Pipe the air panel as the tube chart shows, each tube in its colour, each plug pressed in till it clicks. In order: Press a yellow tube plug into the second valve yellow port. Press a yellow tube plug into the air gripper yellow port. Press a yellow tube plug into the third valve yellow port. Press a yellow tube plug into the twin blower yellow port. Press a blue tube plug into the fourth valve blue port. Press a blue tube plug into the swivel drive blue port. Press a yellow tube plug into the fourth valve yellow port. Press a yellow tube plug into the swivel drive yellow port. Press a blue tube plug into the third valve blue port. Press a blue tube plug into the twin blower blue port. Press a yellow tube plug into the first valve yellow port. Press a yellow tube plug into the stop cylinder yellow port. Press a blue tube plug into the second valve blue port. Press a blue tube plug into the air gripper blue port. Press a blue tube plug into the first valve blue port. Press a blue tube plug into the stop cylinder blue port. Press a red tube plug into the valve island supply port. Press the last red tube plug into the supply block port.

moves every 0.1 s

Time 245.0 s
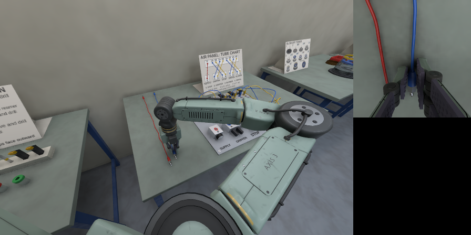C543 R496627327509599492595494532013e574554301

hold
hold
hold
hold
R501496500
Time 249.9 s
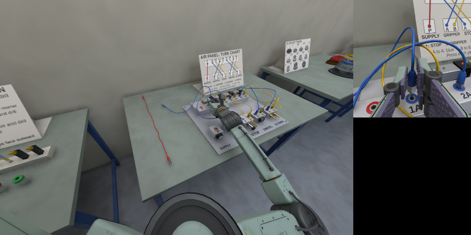C543 R554607403486519597599501514012e587614259

R500506500
R501506500
R501505500
R500506500
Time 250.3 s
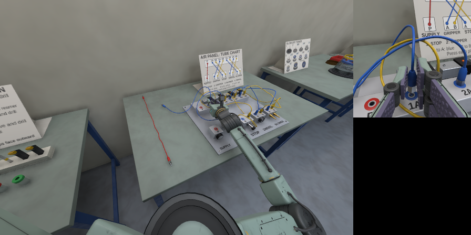C543 R554609404486518597599501514012e587615258

R500508500
R500509500
R500510500
R500512500e501498499
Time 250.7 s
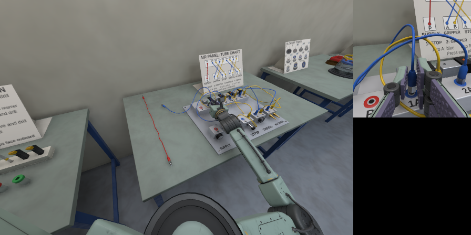C543 R554611404486517598599500514012e586617258

R500514501e502496499
R500515501e501497500
R500515501e501498500
R500516501e501498500
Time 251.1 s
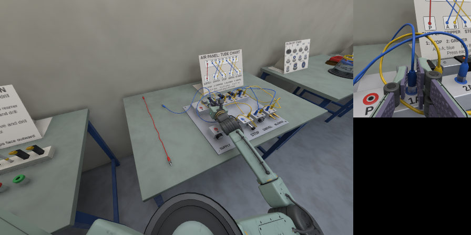C543 R554612404486515598599500514012e586617258

R500501501499500500500e501498501
R500500502497500500500
hold
hold
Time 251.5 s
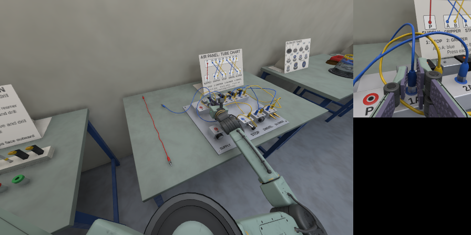C543 R554612403486517598599500514012e587615258

hold
hold
R500498501498500500500
R500497501
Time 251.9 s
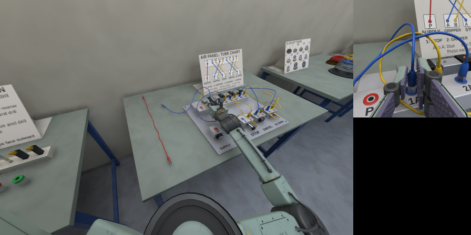C543 R554612403486519597599500514012e587614258

hold
hold
R500497500
R500496500
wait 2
R500498500
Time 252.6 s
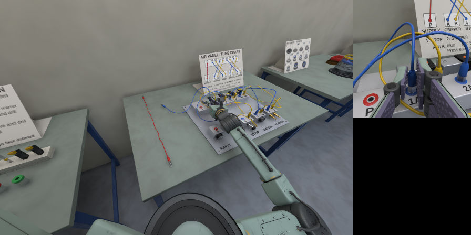C543 R554612403486519597599500514012e588612258

R500500500501500500514
R500500500501500500509
hold
hold
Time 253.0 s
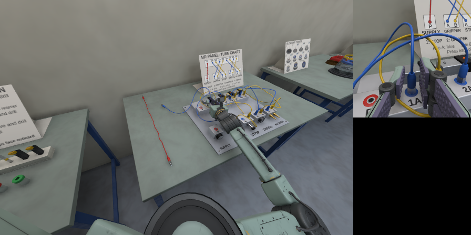C543 R554611404486518597599500514022e588613258

hold
R500500497
R501497494
R502493489497500500500
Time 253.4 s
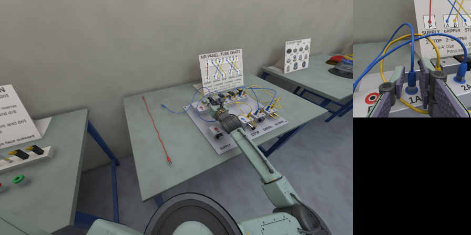C543 R554611402486519597599500514022e588613257

R503489485492500500500
R503483480485500499500e518443492
R503478478479501499505e518423495
R503471478474504505500e511411502
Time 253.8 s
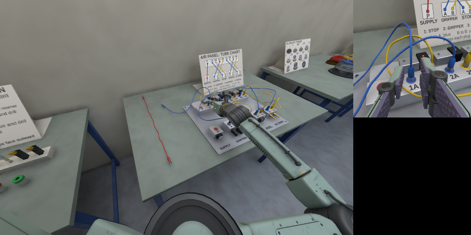C543 R555603393488542590599504512025e594591254

R501464479471509512500e502414509
R492462486472515520500e495432519
R481464494474521526500e490448530
R467473504476527529500e484456543
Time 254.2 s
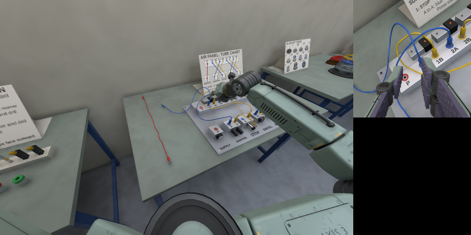C543 R551588388489570570592534480027e593562261

R455483512477533530500e478461553
R444493520477537529500e469465563
R437500524476540528500e461473570
R437506524477541524500e458491571
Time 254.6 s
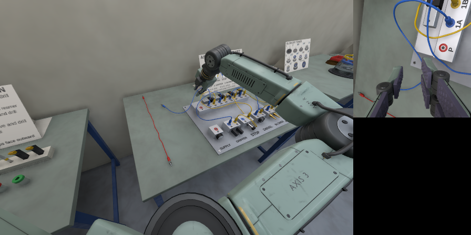C543 R527586396489587548546548425027e581547286

R440511522478541520500
R442516522478542517500
R443518522479543513500e442497555
R444520521480543510500e437501550
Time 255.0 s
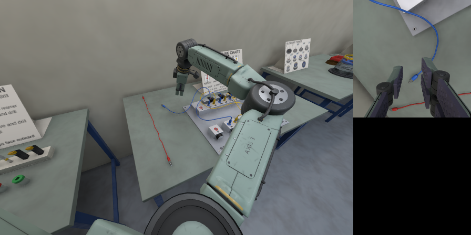C543 R501593406491597524480522404027e559547313

R446522520481542508500e434508545
R453526517483537505500e438514536
R461529514486531503500
R474529510491521502500
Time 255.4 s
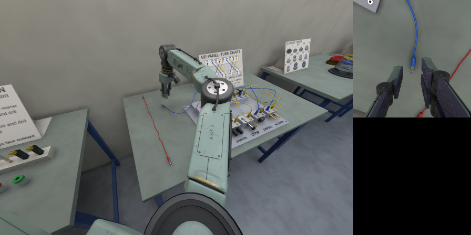C543 R483604413491600504434497425027e531553330

R486527506496512500500
R495520503499505500500
R498513501
R500507501
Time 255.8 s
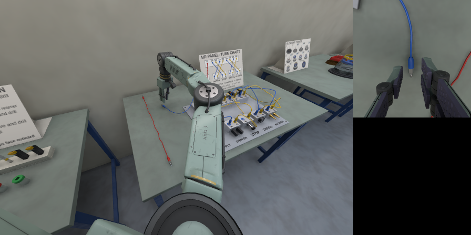C543 R480612414491600502429495430027e527558332

hold
R501500500500500500500
hold
R500502500
R498513501
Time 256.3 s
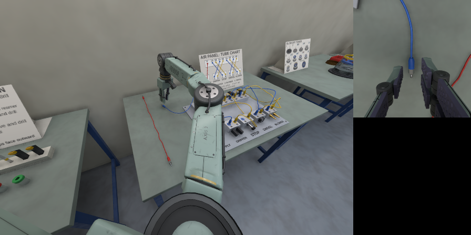C543 R480613414491600502429495430027e527559333

R497525502499499499500e497509503
R498532501e497511503
R498531501
R500522500
